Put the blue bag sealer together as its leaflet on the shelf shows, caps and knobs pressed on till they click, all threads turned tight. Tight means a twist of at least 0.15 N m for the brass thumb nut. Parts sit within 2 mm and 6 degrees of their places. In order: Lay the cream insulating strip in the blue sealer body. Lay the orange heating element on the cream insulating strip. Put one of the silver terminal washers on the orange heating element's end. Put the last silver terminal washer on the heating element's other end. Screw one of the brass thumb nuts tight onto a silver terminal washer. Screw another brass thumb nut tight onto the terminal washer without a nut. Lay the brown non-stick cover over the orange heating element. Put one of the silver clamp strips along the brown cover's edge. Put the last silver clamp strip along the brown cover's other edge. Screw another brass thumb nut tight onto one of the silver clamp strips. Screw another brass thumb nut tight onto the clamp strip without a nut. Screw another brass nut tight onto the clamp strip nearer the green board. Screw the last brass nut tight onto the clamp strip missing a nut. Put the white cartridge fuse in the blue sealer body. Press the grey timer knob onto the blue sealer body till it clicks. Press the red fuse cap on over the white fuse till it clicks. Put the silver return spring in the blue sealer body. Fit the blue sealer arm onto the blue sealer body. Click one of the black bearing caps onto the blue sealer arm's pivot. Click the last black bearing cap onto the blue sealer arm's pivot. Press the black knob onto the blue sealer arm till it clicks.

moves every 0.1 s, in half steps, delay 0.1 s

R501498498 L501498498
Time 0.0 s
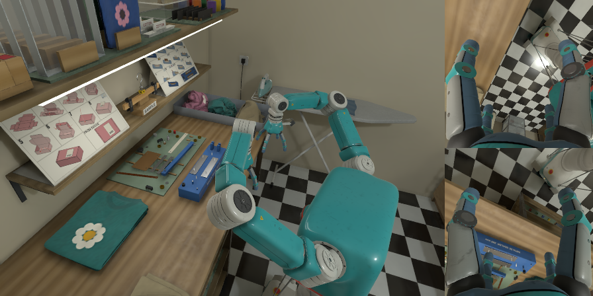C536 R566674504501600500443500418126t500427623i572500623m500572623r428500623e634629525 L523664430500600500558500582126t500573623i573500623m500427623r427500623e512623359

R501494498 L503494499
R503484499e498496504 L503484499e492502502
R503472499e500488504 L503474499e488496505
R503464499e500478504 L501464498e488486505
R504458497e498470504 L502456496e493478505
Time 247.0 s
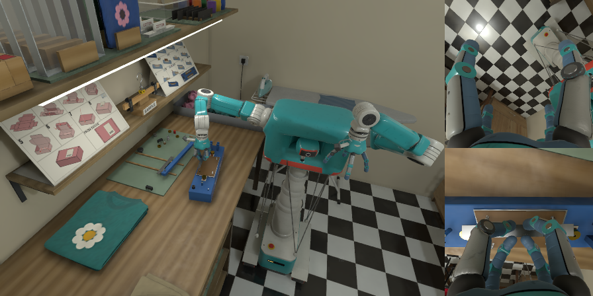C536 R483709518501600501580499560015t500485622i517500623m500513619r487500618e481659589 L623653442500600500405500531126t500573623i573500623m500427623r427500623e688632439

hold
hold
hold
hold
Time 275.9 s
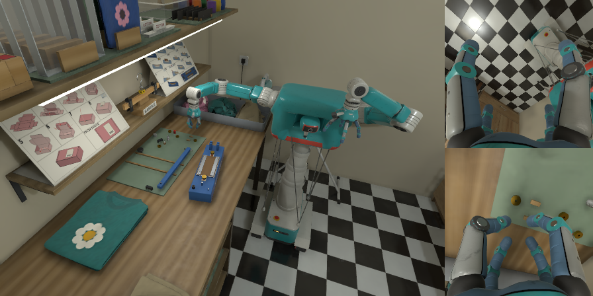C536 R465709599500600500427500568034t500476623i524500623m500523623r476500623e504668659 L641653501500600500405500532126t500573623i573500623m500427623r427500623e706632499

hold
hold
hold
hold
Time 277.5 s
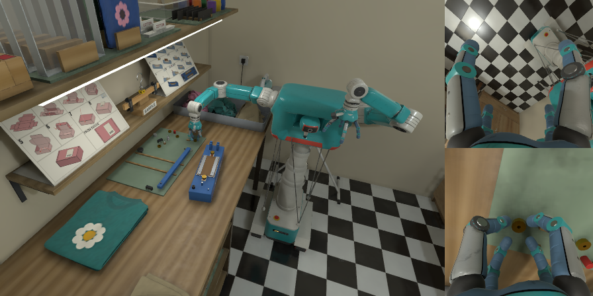C536 R466730595500600500427500568034t500476623i524500623m500523623r476500623e504672658 L640653500500600500405500532126t500573623i573500623m500427623r427500623e706632499

R500502500
hold
hold
R499502502
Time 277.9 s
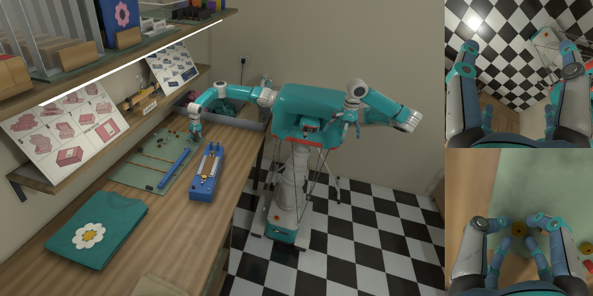C536 R466731595500600500427500568034t500476623i524500623m500523623r476500623e503672657 L640653500500600500405500532126t500573623i573500623m500427623r427500623e706632499

R499506502t500504500i496500500m500496500r505500500
Rt500505500i495500500
Rt500505500i495500500m500495500r506500500
R502498501t500505500i495500500m500495500r506500500
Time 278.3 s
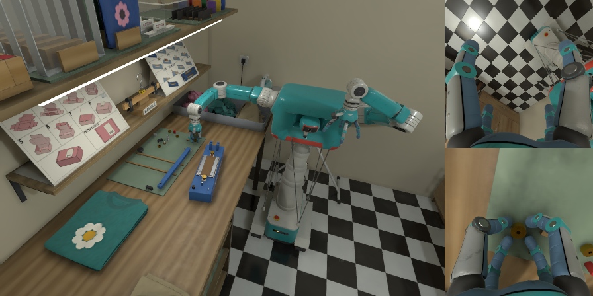C536 R466733595500600500427500568029t500479623i521500623m500521623r479500623e503673657 L640653500500600500405500532126t500573623i573500623m500427623r427500623e706632499

Rt500505500i495500500m500495500r506500500
Rt500505500i495500500m500495500r506500500
Rt500501499i499500499m500499499r502500499
Rt500507496i490500495m500490495r511500494
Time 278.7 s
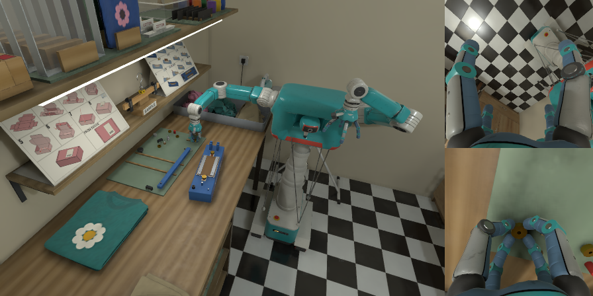C536 R466733595500600500427500568020t500483624i517500624m500517624r484500624e503673657 L640653500500600500405500532126t500573623i573500623m500427623r427500623e706632499

Rt500513492i481500489m500481489r520500488
Rt500517490i475500485m500476485r525500484
Rt500516491m500477486r523500485
Ri477500486m500478487r523500486
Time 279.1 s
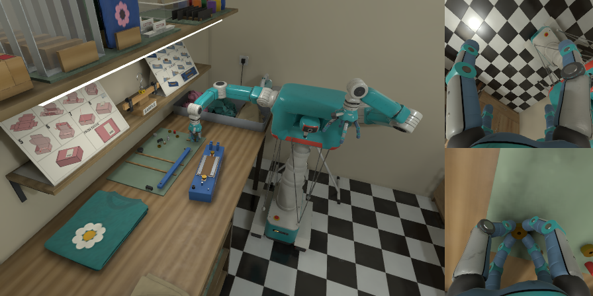C536 R466733595500600500427500568016t500485622i515500622m500515622r486500623e503673657 L640653500500600500405500532126t500573623i573500623m500427623r427500623e706632499

Rt500510495i484500491m500485492r516500491
hold
hold
R499490502
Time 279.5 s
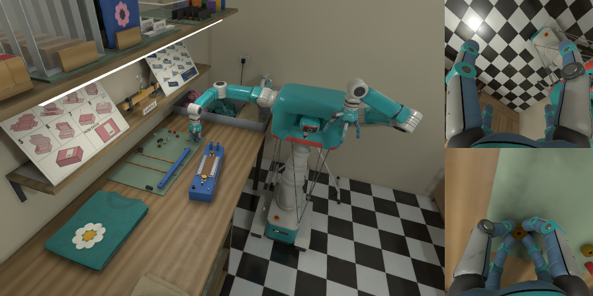C536 R466733595500600500427500568017t500485622i515500622m500515622r485500623e503673657 L640653500500600500405500532126t500573623i573500623m500427623r427500623e706632499

R501480498
R509458487
R520440472
R532432451
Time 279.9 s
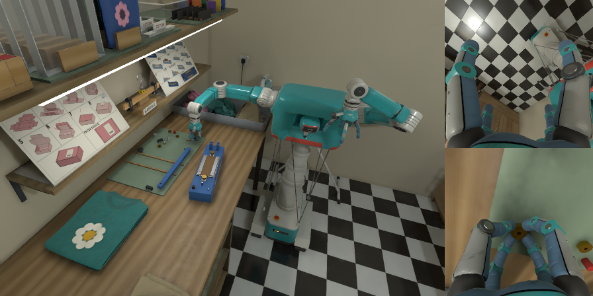C536 R467728593500600500427499568017t500485622i515500622m500515622r485500623e503671657 L640653500500600500405500532126t500573623i573500623m500427623r427500623e706632499

R540432435
R545432431498500499500
R547434432498498499500
R547438432500484500500
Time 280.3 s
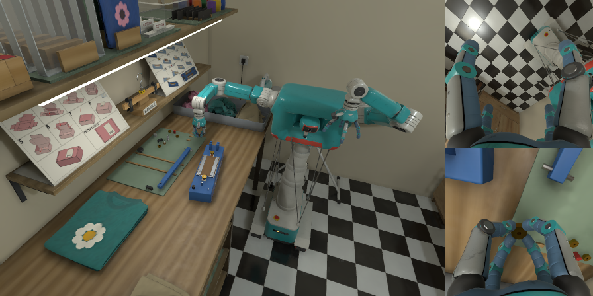C536 R475714581499600500427500568017t500485622i515500622m500515622r485500623e500663649 L640653500500600500405500532126t500573623i573500623m500427623r427500623e706632499

R544446433500466500500
R534466448498440499500
R525486463498418499500t500512494i483500491m500484492r517500491
R521496470498408499500t500511495m500485493
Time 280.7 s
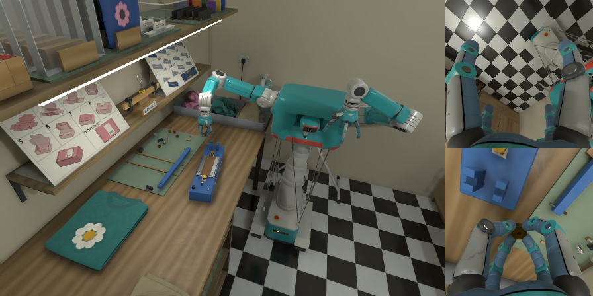C536 R484703567499600500411499546017t500485622i515500622m500515622r485500623e499648638 L640653500500600500405500532126t500573623i573500623m500427623r427500623e706632499

R521498470498408499500e515442465
R519498469500408500500i484500491m500485492e516452463
R518498471500408500500
R517496473498418499500
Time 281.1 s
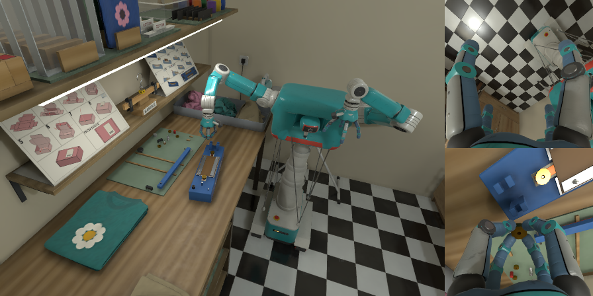C536 R489703560500600500402500479017t500485623i515500622m500515622r485500623e502636630 L640653500500600500405500532126t500573623i573500623m500427623r427500623e706632499

R517496477498432499500
R512498486499450502500
R507496492499468502500
R502498496500484500500
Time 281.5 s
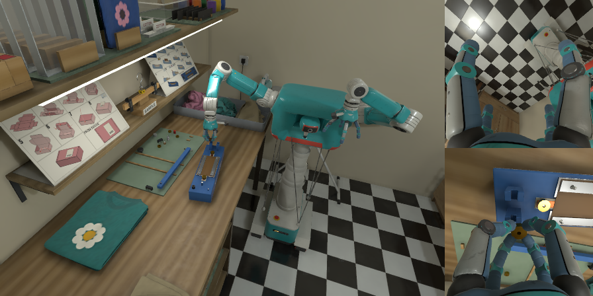C536 R492703555501600499423500436017t500485623i515500622m500515622r485500623e504631624 L640653500500600500405500532126t500573623i573500623m500427623r427500623e706632499

hold
hold
R501496503
R502496501 B501500499
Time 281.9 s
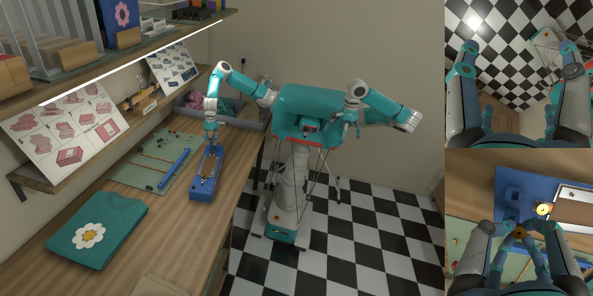C536 R492703554501600500431500428017t500485623i515500622m500515622r485500623e505630623 L640653500500600500405500532126t500573623i573500623m500427623r427500623e706632499

B509500500
B524500502
B537500504
B541500505
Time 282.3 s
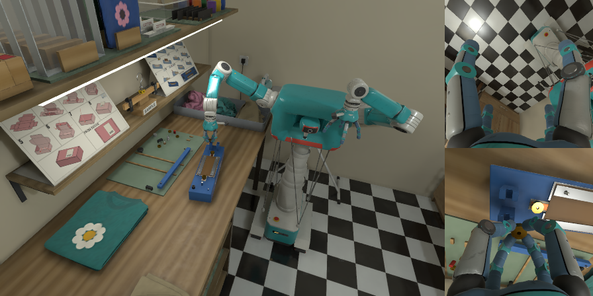C536 R491703550501600499431500428017t500485623i515500622m500515622r485500623e503630618 L639653496500600500405500532126t500573623i573500623m500427623r427500623e704632494

B537500506
B526501504
hold
hold
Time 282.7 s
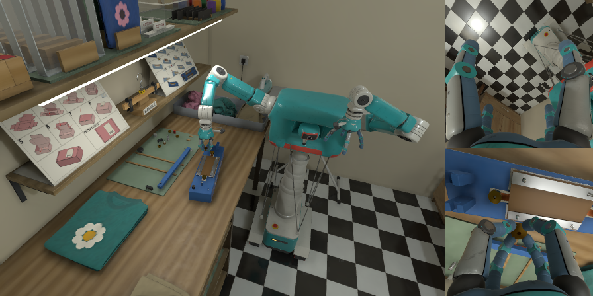C536 R487703532501600500432500427017t500485623i515500622m500515622r485500623e498630602 L636654480500600501405500530126t500573623i573500623m500427623r427500623e701632481

hold
R500498500500498500500
hold
hold
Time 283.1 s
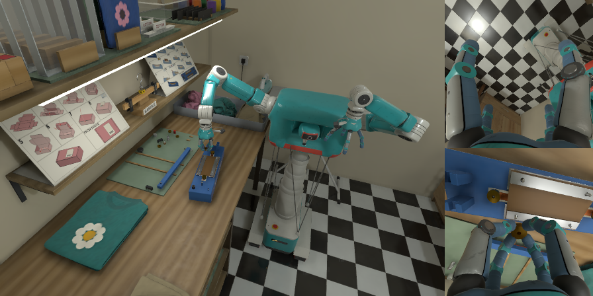C536 R487703532501600499432500427017t500485623i515500622m500515622r485500623e498630601 L636653481500600500405500530126t500573623i573500623m500427623r427500623e701632480

hold
hold
Rt500511494r516500492
hold
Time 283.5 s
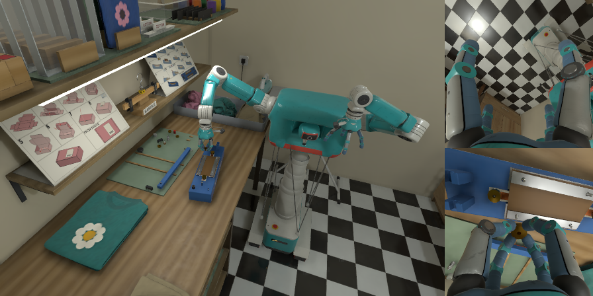C536 R487703532501600500432500426017t500485623i515500622m500515622r485500623e498630601 L635653480500600500405500530126t500573623i573500623m500427623r427500623e701632480

R500500504 B500500500
R496512507
R494526506
R494532506
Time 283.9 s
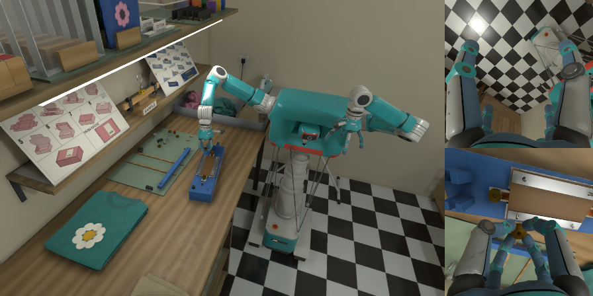C536 R487704533501600499432500426017t500485623i515500622m500515622r485500623e498631602 L635653480500600500405500530126t500573623i573500623m500427623r427500623e701632480

R497530505
R500524504
R501514503
R499504502
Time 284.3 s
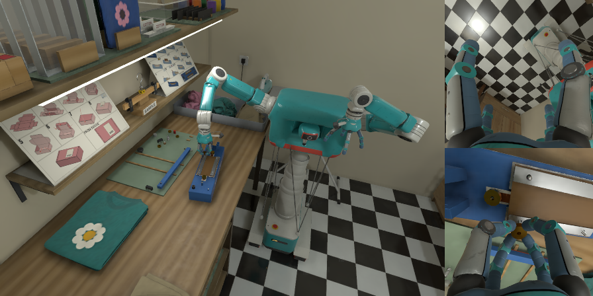C536 R485711534501600500432500427017t500485623i515500622m500515622r485500623e497631600 L635653480500600500405500530126t500573623i573500623m500427623r427500623e701632480

hold
hold
R502498501
R502500501
